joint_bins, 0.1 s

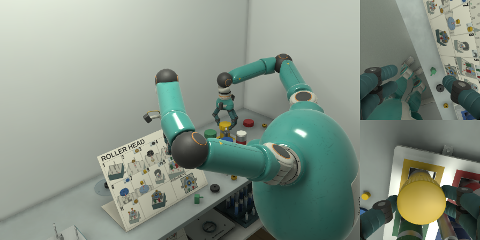R joints 96 85 -82 117 -79 83 57, 404 -299 138, -2 -3 -100, -100 10 1, 49, tips 0 -33 145, 12 33 146, -12 34 146. L joints 128 85 -84 109 -58 103 10, 376 266 341, 0 1 -100, 72 -69 0, 56, tips 0 37 145, 12 -36 146, -12 -36 146. Torso joints 472. Base. Camera -179 1151 979, 44 -77 -46, -88 -48 -4

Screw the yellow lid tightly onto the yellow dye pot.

128 129 127 127 130 126 170 69 128 128 128 128 128 128 128 128 128 128 128 128 128 128 128 128 114 128 128 128 128 128 128 128 128 128 128 128 128 128
